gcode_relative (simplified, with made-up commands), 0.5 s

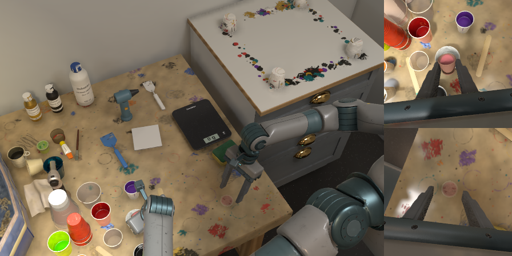R 447 261 54, -7 30 -95, 97 26 0, 66. L 469 586 109, 45 12 -89, 26 -97 0, 35. Camera -186 712 1391, 56 -27 -79, -45 -89 -1

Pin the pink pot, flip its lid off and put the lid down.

T1 G91 G1 X-9.4 Y-40.7 Z57.5 A6.1 B1.7 C0.0 S66.4
T2 G91 G1 X2.3 Y1.6 Z3.3 A-3.9 B14.0 C-0.6 S30.6
